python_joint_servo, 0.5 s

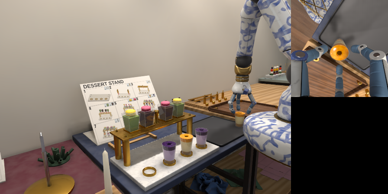R joints -29 22 -53 141 37 30 -64, 333 -96 92, 0 0 -100, 99 16 0, 61, tips 0 -39 146, 33 19 147, -34 19 147. Torso joints 525. Base. Camera -156 869 399, 78 -58 -22, -60 -80 -4
arm.servo_j([-0.503, 0.392, -0.921, 2.454, 0.641, 0.531, -1.111])
arm.gripper.move(0.061)
arm.move_thumb(0.000, -0.039, 0.146)
arm.move_index(0.033, 0.019, 0.147)
arm.move_middle(-0.034, 0.019, 0.147)
torso.move(0.525)
base.move(0.000, 0.000, 0.000)

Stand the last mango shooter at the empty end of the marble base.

arm.servo_j([-0.426, 0.431, -0.835, 2.460, 0.723, 0.486, -1.181])
arm.gripper.move(0.062)
arm.move_thumb(0.000, -0.038, 0.146)
arm.move_index(0.033, 0.019, 0.146)
arm.move_middle(-0.033, 0.020, 0.146)
